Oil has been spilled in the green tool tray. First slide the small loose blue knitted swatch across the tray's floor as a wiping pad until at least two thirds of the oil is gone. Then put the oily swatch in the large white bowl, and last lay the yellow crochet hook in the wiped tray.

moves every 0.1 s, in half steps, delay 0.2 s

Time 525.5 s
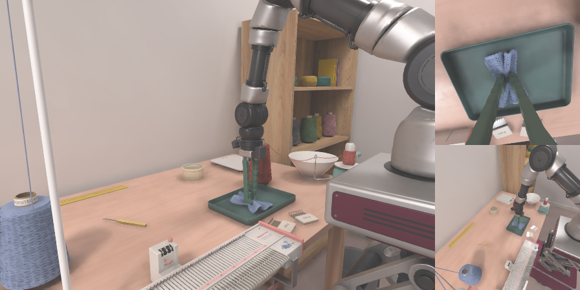C512 R525585453500600500571500570004e545435428

R539500535
R524500519
R512500507
hold
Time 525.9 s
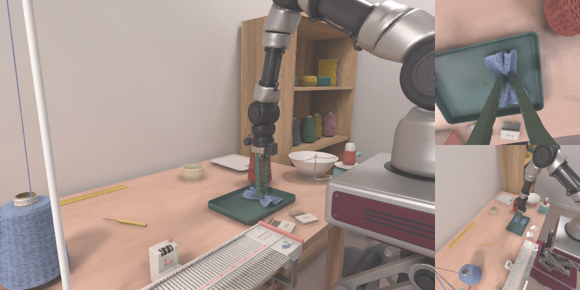C512 R534585462500600499571501570004e554435436

hold
hold
R501478498
R501452498
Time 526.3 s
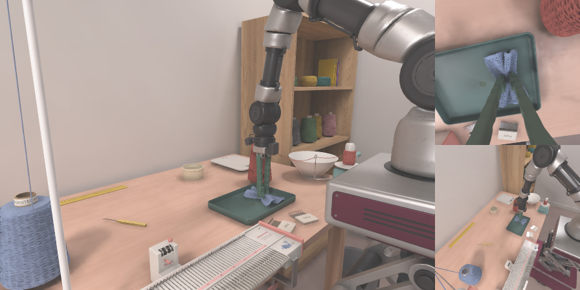C512 R536585463500600500571500570004e555435436

R501424498
R501406498
R501396498
R503394499
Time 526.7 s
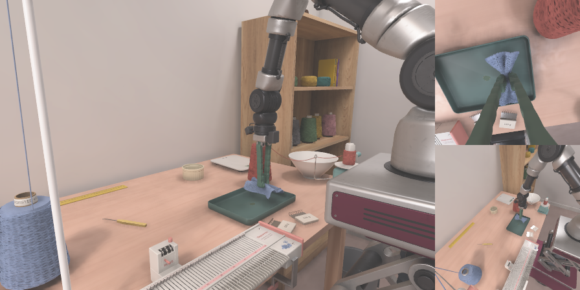C512 R536573463500600500571500570004e558428432

R505394503
R509396508
R520402517
R534406530
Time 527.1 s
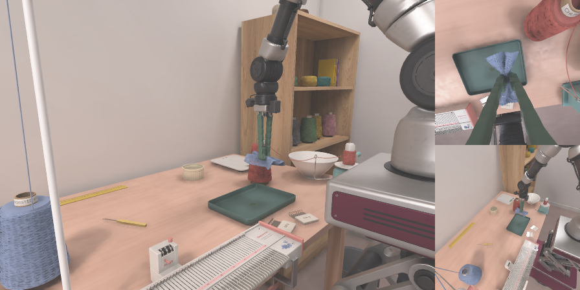C512 R536550464500600500571500570004e566413419

R549424546
R563442559
R571464568
R576480572
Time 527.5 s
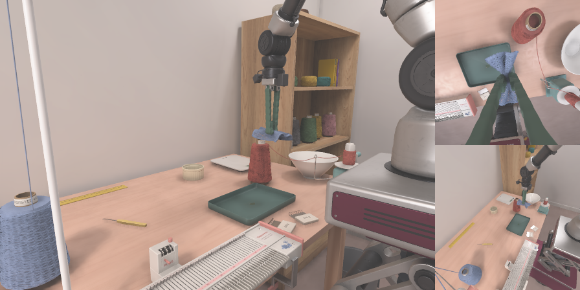C512 R543533470500600500571500570004e576405412

R576492572
R576498572
R578500573
R578500573
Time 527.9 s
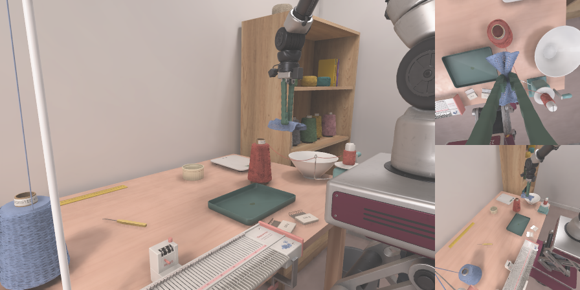C512 R560528487500600499571501570004e584406418

R578500573
R577502570
R575514569
R574528568
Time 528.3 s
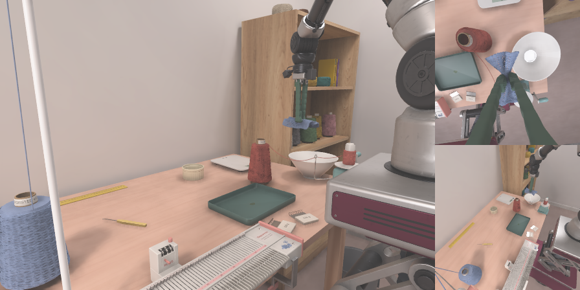C512 R575528501500600499571501570004e590412428

R562552556
R549574543
R528592526
R516600512
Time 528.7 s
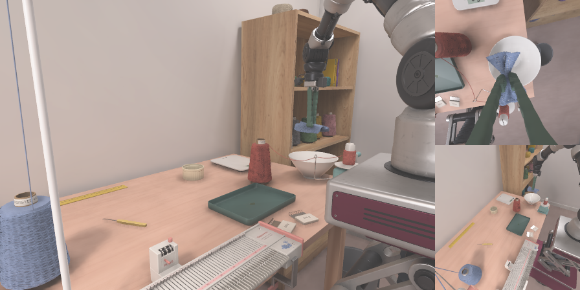C512 R591536517500600499571501570004e596421440

R506604501
R502602497
R502598497
R502590497
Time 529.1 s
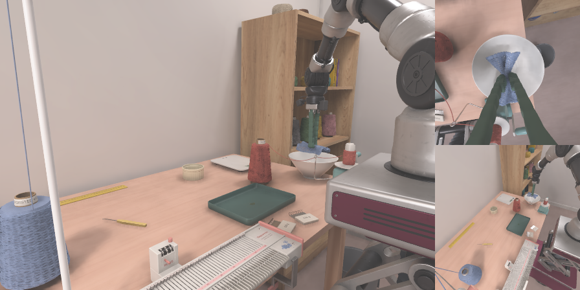C512 R594558520500600499571500570004e598433451

R501566498
R501542498
R502518497
hold
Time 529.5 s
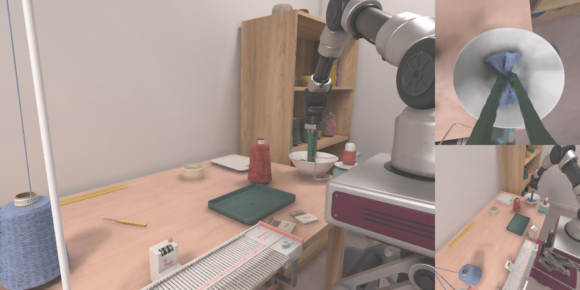C512 R594575520500600499571500570004e598444458

hold
hold
hold
R501498498502500501536
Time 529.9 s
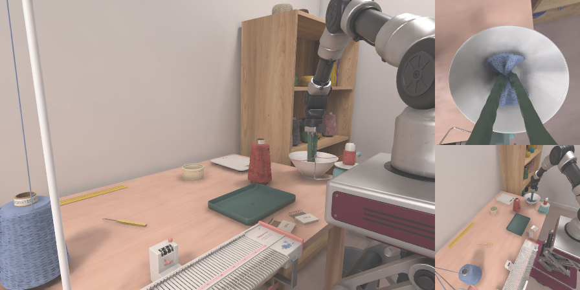C512 R594577520500600500571500570004e598446459

hold
hold
hold
hold
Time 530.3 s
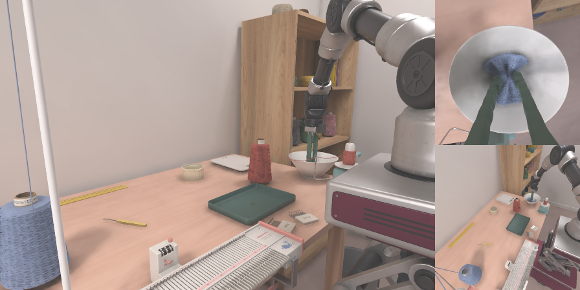C512 R594577520500600501571500570037e598445458

hold
R504476498
R504450498
R503422499
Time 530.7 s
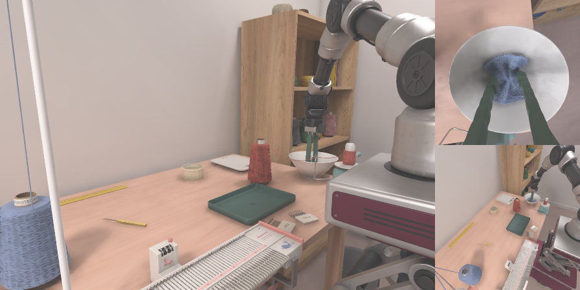C512 R594577520500600500571500570041e598445458

R501404498
R498396496
R494394491
R478402482
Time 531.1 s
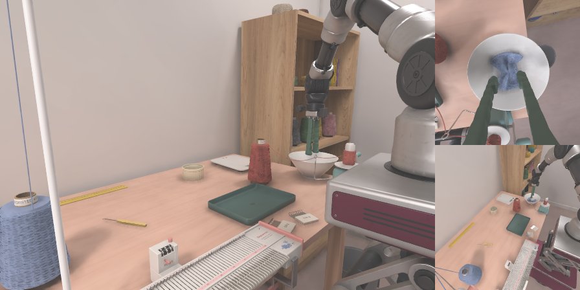C512 R594559520500600501571499570041e598436453

R459414471497498501500
R435440456497494501500
R423466446498492499500
R412484440500490500500
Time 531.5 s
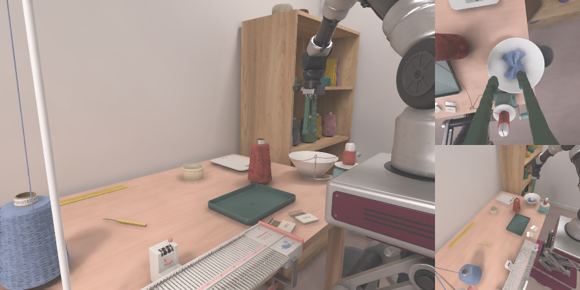C512 R587539515500600501570500571041e596423442

R412494440500492500500
R414498441500492500500
R411500442499492502500
R410500441497492501500
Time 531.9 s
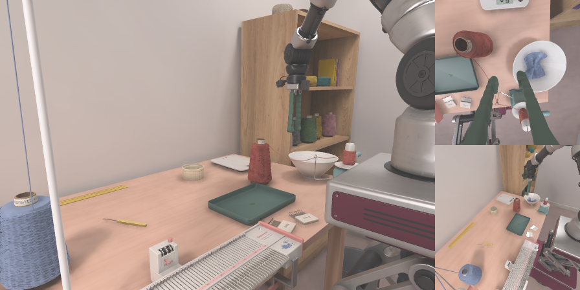C512 R568537503500600501566499575041e588416434

R411498439498492499500
R411498439500492500500
R412498440499492502500
R412500440499490502500
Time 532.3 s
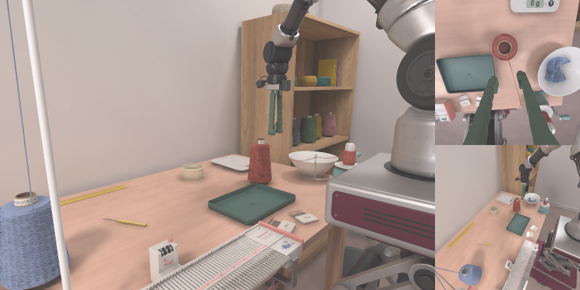C512 R548537491501600500561499579041e578414427

R412502440500490500500
R412506440500492500500
R412512440499492502500
R415518444499492502500
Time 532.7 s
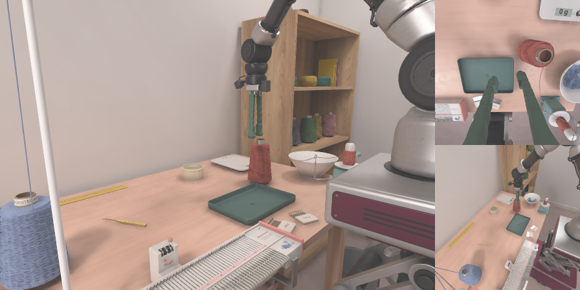C512 R531537480500600500556500583041e569413421

R414522441500492500500
R416526442500492500500
R417530443499492502500
R416532445501492503500
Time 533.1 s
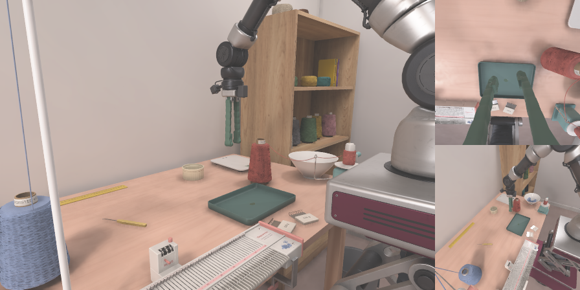C512 R509542466501600500550500586041e559416417

R416534445502492501500
R416534442500492500500
R419534444499492502500
R419534444501492503500
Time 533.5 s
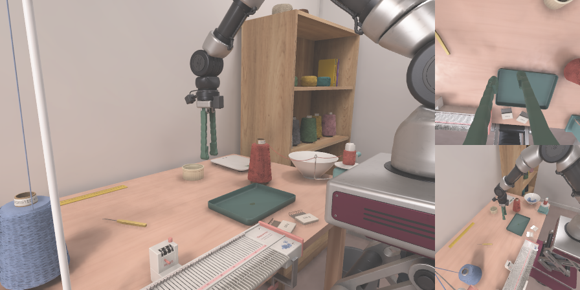C512 R492548456501600500546500589041e546422414

R416534442501492503500
R417534443502492501500
R417534443500492500500
R419534444501492503500
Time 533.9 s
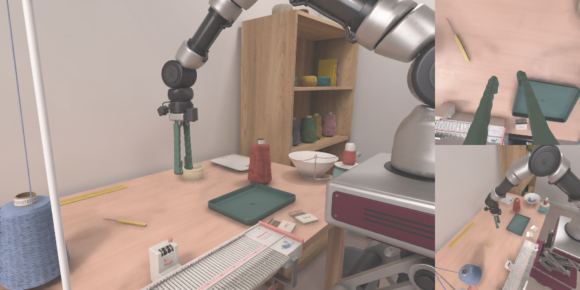C512 R474556444500600499540500591041e534431410

R419534444501492503500
R421538445501492503500
R424546447499492502500
R440560457499494502500
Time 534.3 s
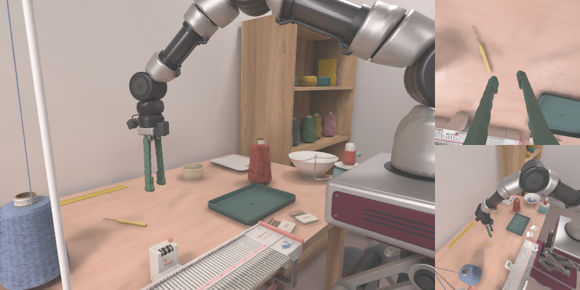C512 R453565431501600500534500594041e522444404

R459568471502496501500
R480558483
R494540491501500503500
R500520496
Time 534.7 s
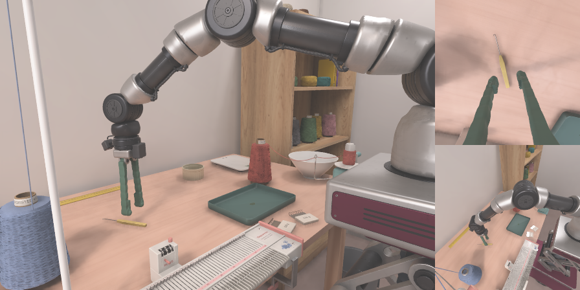C512 R441578423502600500530500595041e512461400

hold
hold
hold
hold
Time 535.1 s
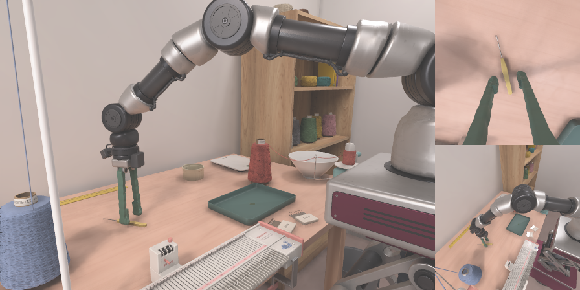C512 R440582422500600500530500595041e511466400

R504502498
R503508495
R503510495502500501500
R502510497
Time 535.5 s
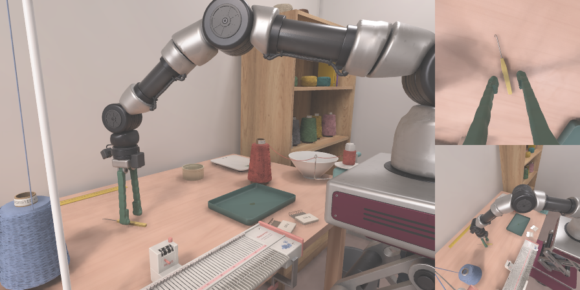C512 R440583422500600500530500595041e511466400

R504508498
R504508498
R504508498
R504498498
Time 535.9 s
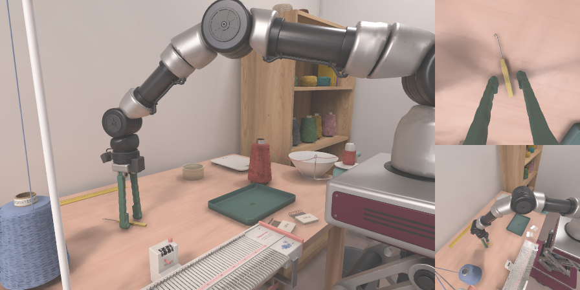C512 R440585422500600500530500595041e510467399

hold
hold
hold
hold
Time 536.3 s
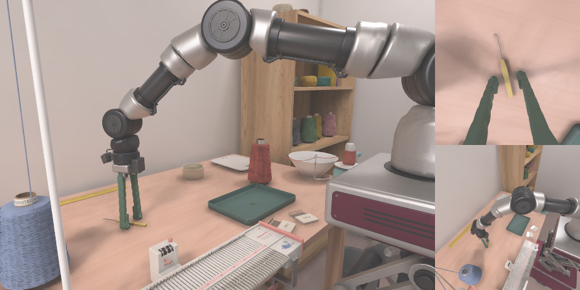C512 R440586422500600500530500595041e510467400

hold
R504498498500500500468
R504500498
R504502498
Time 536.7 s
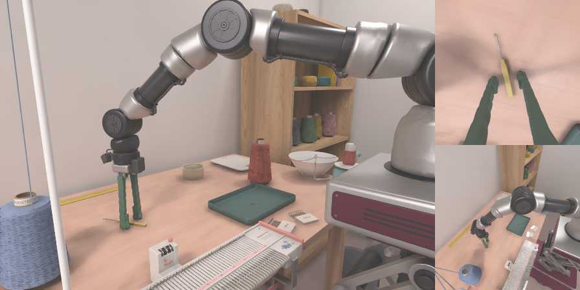C512 R440586422500600500530500595041e510467400

hold
hold
hold
R503502495500500500497
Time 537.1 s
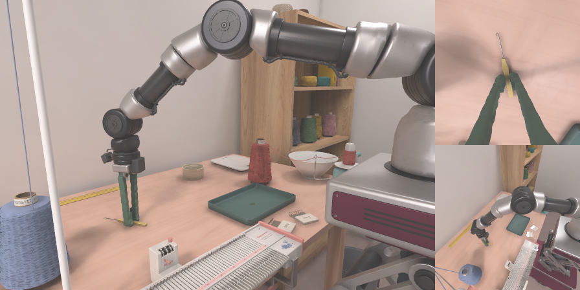C512 R440586422500600500530500595009e510468400

hold
hold
R504504498
R504500498
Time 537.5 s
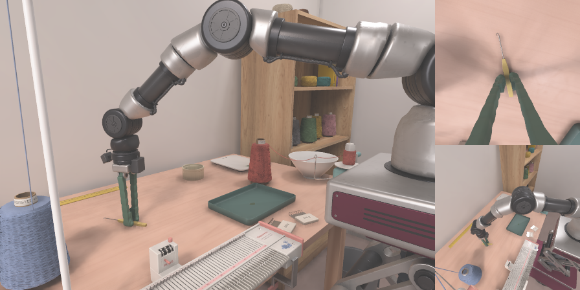C512 R440586422500600500530500595009e510467400

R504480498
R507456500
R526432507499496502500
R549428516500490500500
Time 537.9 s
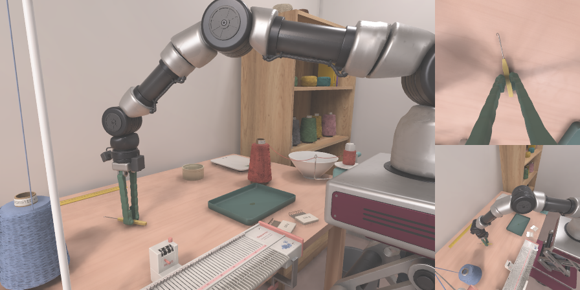C512 R440583422500600500530500595009e510466399

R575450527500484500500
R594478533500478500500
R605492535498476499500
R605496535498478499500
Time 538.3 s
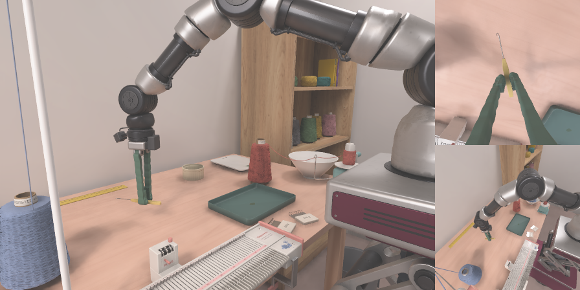C512 R452572426499600500522500598009e517451402

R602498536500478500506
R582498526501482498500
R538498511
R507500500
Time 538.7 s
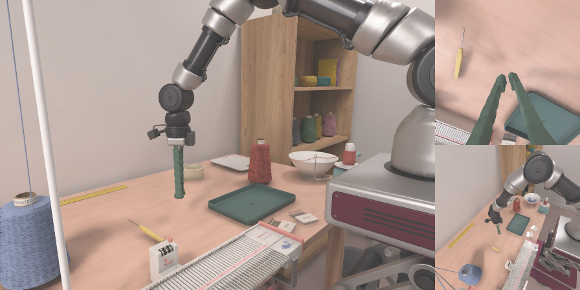C512 R472571434499600500507500600006e529438410

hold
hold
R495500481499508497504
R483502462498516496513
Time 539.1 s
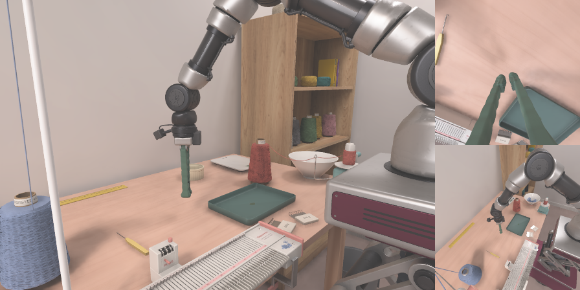C512 R476571435500600500503500600007e531437412

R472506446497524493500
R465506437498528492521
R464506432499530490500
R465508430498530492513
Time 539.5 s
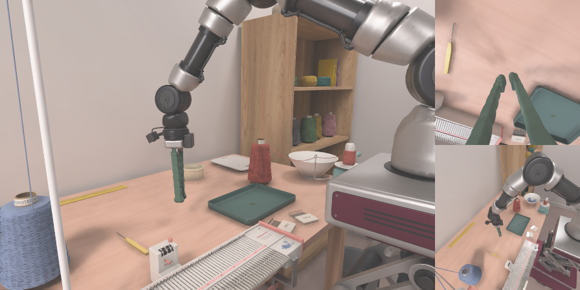C512 R472572427503600498517502599013e527439408

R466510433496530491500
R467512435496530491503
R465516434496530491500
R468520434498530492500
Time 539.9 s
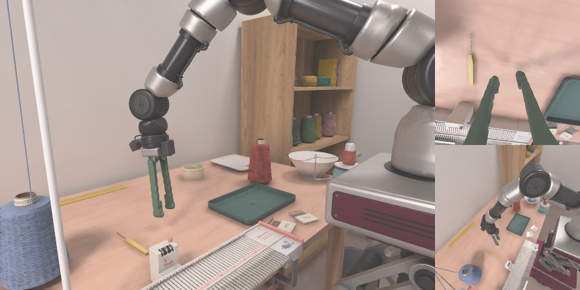C512 R463575413510599494539502592040e519445398

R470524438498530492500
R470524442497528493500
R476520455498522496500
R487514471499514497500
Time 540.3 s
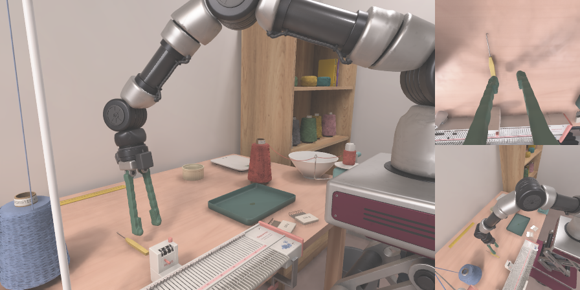C512 R456579399515598489559500581040e512454390

R496506484498506499500
hold
hold
hold
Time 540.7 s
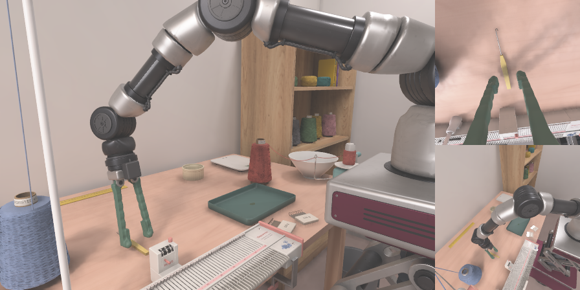C512 R452582394516598487566500576040e509460387

R502500497
R502504497500502500500
R502508497500504500500
R502508497500504500500
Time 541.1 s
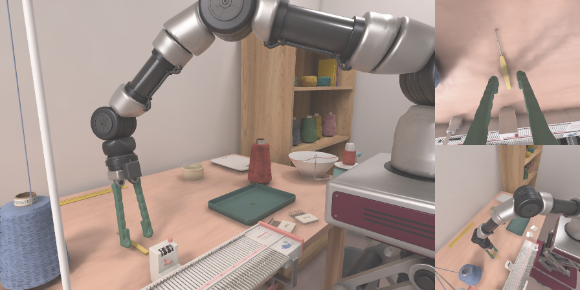C512 R452582394516598486566500576040e509460387

R502508497
R502510497
R501510498
R501510498
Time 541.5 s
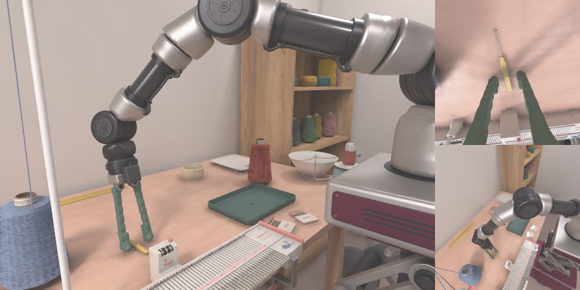C512 R452584393516598486567500574040e509462387

R504498498
hold
hold
hold
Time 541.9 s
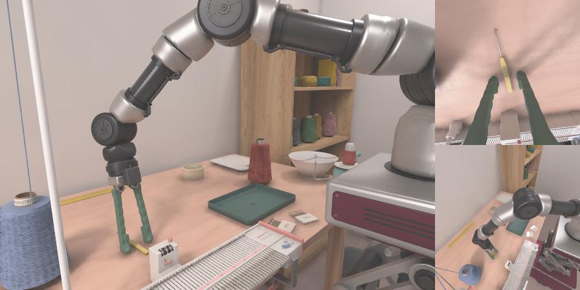C512 R452585393515598486567500574040e508463388

R503498499
hold
R503498499500500500468
R501500498
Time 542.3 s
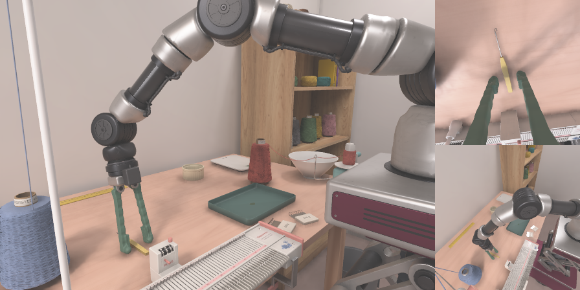C512 R452586393516598486567500574040e508463387

R502502497
hold
hold
hold
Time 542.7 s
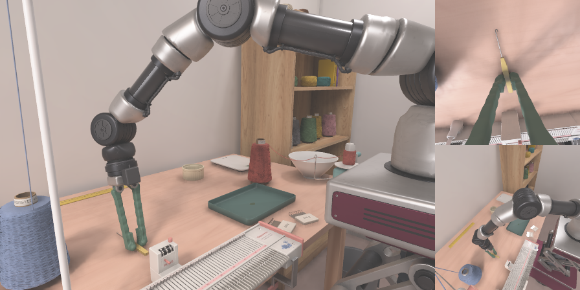C512 R452585393515598485567500574010e508463388

hold
R505478499
R510454503
R524432514502494501500
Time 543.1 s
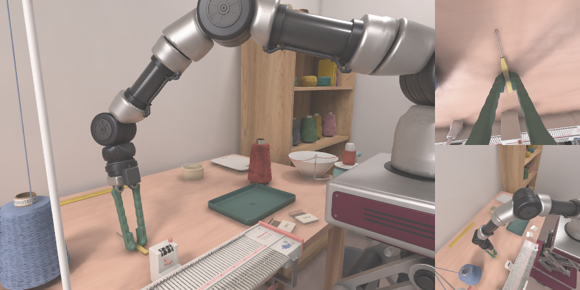C512 R452585393516598486567500574010e508463388

R547430531500488500500
R569450549500480500500
R585478561500472500500
R590494564501470498500
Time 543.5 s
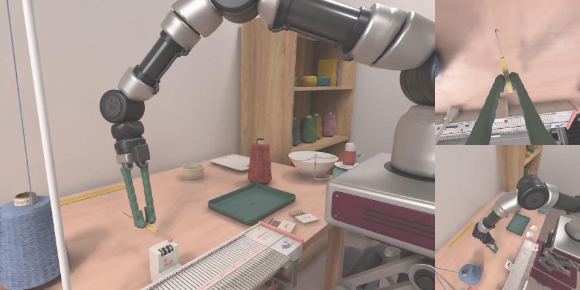C512 R459572398516598487563500578010e513451389

R593498566499470497500
R593498566499472497500
R591498566500472500500
R590498564500470500500
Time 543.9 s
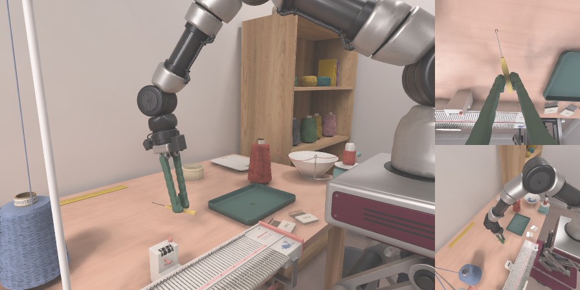C512 R476571411518598490546500589010e521440397

R592498565501470498500
R592498565501472498500
R592498565500472500500
R593498566500472500500
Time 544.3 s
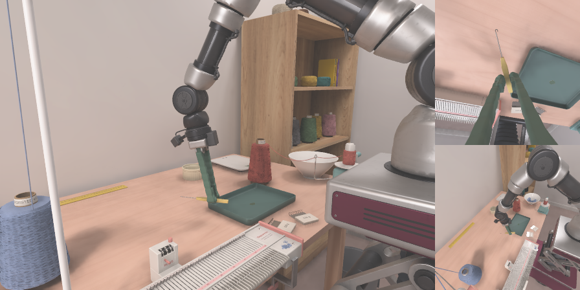C512 R495571425520598494526500597010e530433406

R591498566501472498500
R587498564501472498500
R588502563500472500500
R583514560500474500500
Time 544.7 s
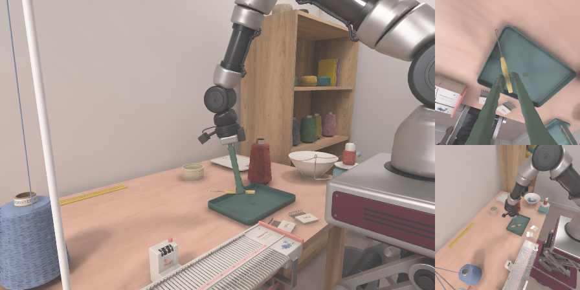C512 R515571440520598499505500600010e540429415

R571530550501478498500
R540548527501486498500
R514556508
R504544500
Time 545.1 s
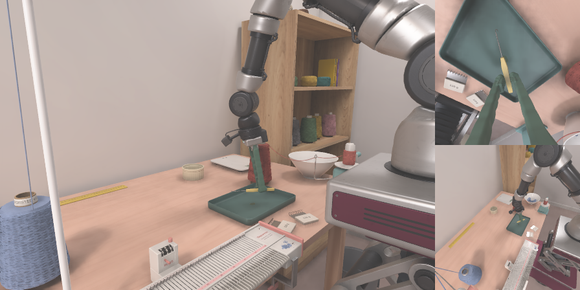C512 R534576454521598503485501599010e547429424

R501526498
R500510496
hold
hold
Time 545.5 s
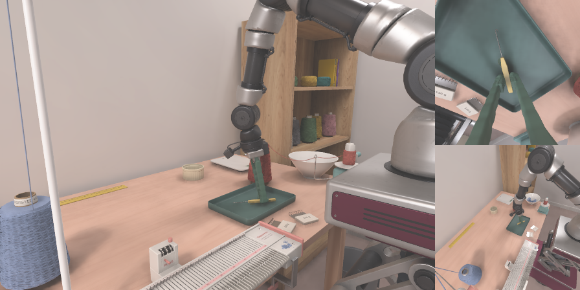C512 R534584454521598503484501599010e543436427

hold
R503500499502500501526
hold
hold
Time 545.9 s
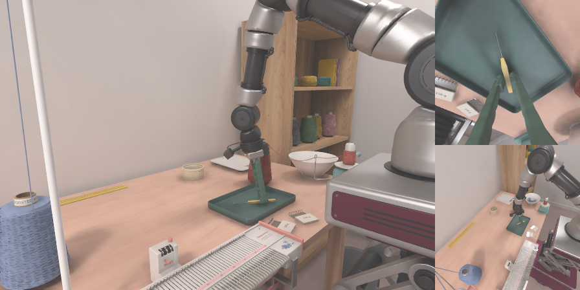C512 R534585454521598503484500599010e542437427

hold
R501494498500500500511
R501476498
R503454499500500500522
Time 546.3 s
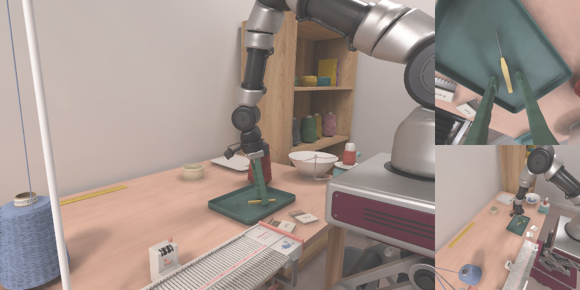C512 R534585454520598504484500599041e542437427

R503428499
R501410498500500500527
R501404498
R504412498500500500513
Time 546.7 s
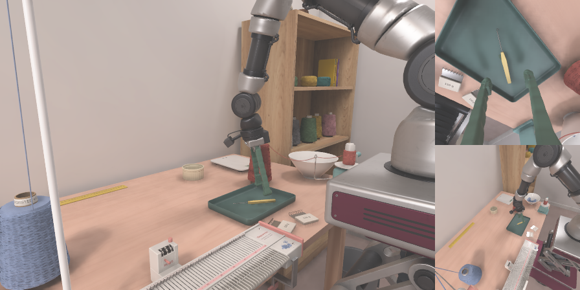C512 R534573454520598504484500599074e547429424

R503434499
R501456498
R501478498
hold
